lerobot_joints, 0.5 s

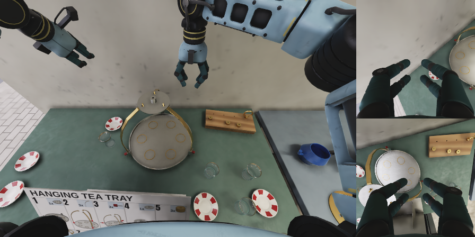R joints 115 13 -103 68 -66 94 -25, 526 -46 344, -1 -2 -100, -21 -98 2, 30, tips 19 -24 131, 19 23 131, -19 23 131, -19 -23 131. L joints 103 67 -79 103 77 -79 81, 579 328 409, 64 0 -77, -54 -71 -45, 21, tips 19 18 131, 19 -18 131, -19 -18 131, -19 18 131. Torso joints 682. Base. Head 0 52. Camera 129 2 634, 61 0 -79, 0 -100 0
{"right_j1.pos": 114.7, "right_j2.pos": 12.5, "right_j3.pos": -102.9, "right_j4.pos": 67.6, "right_j5.pos": -65.7, "right_j6.pos": 94.0, "right_j7.pos": -24.7, "right_grip.pos": 27, "right_thumb_x.pos": 18.5, "right_thumb_y.pos": -23.6, "right_thumb_z.pos": 130.7, "right_index_x.pos": 18.6, "right_index_y.pos": 22.8, "right_index_z.pos": 131.0, "right_middle_x.pos": -18.6, "right_middle_y.pos": 22.6, "right_middle_z.pos": 131.2, "right_ring_x.pos": -18.6, "right_ring_y.pos": -22.7, "right_ring_z.pos": 131.1, "left_j1.pos": 103.2, "left_j2.pos": 67.5, "left_j3.pos": -79.1, "left_j4.pos": 103.3, "left_j5.pos": 76.8, "left_j6.pos": -78.9, "left_j7.pos": 81.0, "left_grip.pos": 18, "left_thumb_x.pos": 19.1, "left_thumb_y.pos": 18.5, "left_thumb_z.pos": 131.0, "left_index_x.pos": 18.6, "left_index_y.pos": -18.2, "left_index_z.pos": 131.2, "left_middle_x.pos": -18.6, "left_middle_y.pos": -18.3, "left_middle_z.pos": 130.6, "left_ring_x.pos": -18.6, "left_ring_y.pos": 17.6, "left_ring_z.pos": 130.8, "t1.pos": 681.6, "forward.pos": 0.0, "left.pos": 0.0, "turn_left.pos": 0.0, "pan.pos": 0.0, "tilt.pos": 52.1}

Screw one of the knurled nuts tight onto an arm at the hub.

{"right_j1.pos": 105.2, "right_j2.pos": 22.5, "right_j3.pos": -106.5, "right_j4.pos": 74.5, "right_j5.pos": -74.0, "right_j6.pos": 84.4, "right_j7.pos": -46.4, "right_grip.pos": 30, "right_thumb_x.pos": 18.5, "right_thumb_y.pos": -25.4, "right_thumb_z.pos": 130.6, "right_index_x.pos": 18.6, "right_index_y.pos": 24.8, "right_index_z.pos": 130.9, "right_middle_x.pos": -18.6, "right_middle_y.pos": 24.6, "right_middle_z.pos": 131.1, "right_ring_x.pos": -18.6, "right_ring_y.pos": -24.7, "right_ring_z.pos": 131.1, "left_j1.pos": 103.2, "left_j2.pos": 67.5, "left_j3.pos": -79.1, "left_j4.pos": 103.3, "left_j5.pos": 76.8, "left_j6.pos": -78.9, "left_j7.pos": 81.0, "left_grip.pos": 18, "left_thumb_x.pos": 19.1, "left_thumb_y.pos": 18.6, "left_thumb_z.pos": 131.1, "left_index_x.pos": 18.6, "left_index_y.pos": -18.9, "left_index_z.pos": 131.3, "left_middle_x.pos": -18.6, "left_middle_y.pos": -18.9, "left_middle_z.pos": 130.6, "left_ring_x.pos": -18.6, "left_ring_y.pos": 17.6, "left_ring_z.pos": 130.9, "t1.pos": 681.6, "forward.pos": -0.1, "left.pos": -0.1, "turn_left.pos": 0.0, "pan.pos": 0.0, "tilt.pos": 52.1}
